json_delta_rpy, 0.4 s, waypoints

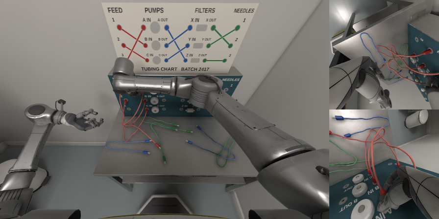R 696 136 271, 63 -54 -56, -2 71 -70, 2, tips 18 39 122, 20 64 123, 7 49 67, -11 47 60. L 499 336 255, 18 -96 21, 11 24 97, 17, tips 16 -28 122, 17 -74 123, 7 -47 80, -11 -44 71. Base. Head 0 46. Camera 135 4 686, 69 0 -72, 0 -100 0

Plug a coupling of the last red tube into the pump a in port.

{"right": {"position": {"x": -7.3, "y": -0.6, "z": -0.4}, "rotation": {"roll": 0.0, "pitch": 0.2, "yaw": 0.1}, "grip": 0.00, "thumb": {"thumb_x": 4.0, "thumb_y": 24.8, "thumb_z": -11.5}, "index": {"index_x": 3.2, "index_y": -21.9, "index_z": -12.3}, "middle": {"middle_x": 0.0, "middle_y": 0.0, "middle_z": 0.1}, "ring": {"ring_x": 0.0, "ring_y": -0.8, "ring_z": -0.4}}, "left": {"position": {"x": -0.4, "y": 0.0, "z": 0.3}, "grip": 0.17, "thumb": {"thumb_x": 0.3, "thumb_y": 0.3, "thumb_z": -0.1}, "index": {"index_x": -0.1, "index_y": 0.2, "index_z": -0.1}, "middle": {"middle_x": 0.0, "middle_y": -0.3, "middle_z": -0.2}, "ring": {"ring_x": 0.0, "ring_y": 0.0, "ring_z": -0.1}}, "base": {"forward": 0.4, "left": 0.1, "turn_left": 0.0}}
